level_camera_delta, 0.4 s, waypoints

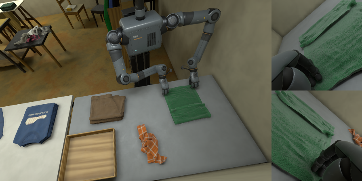R 175 981 641, 1 100 -5, 17 -5 -98, 23, tips 17 26 123, 25 66 125, 6 66 124, -14 67 121. L 420 981 688, 3 100 -5, -19 5 98, 23, tips 16 -27 124, 25 -66 124, 6 -65 125, -14 -66 121. Base. Camera 999, -9 82 56, 99 10 0

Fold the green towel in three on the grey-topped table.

R501502494498500500486t500506500i499490499m500493500r500493500 L502502495497500500485t500492499i500507500m500508500r500507500 B500500500
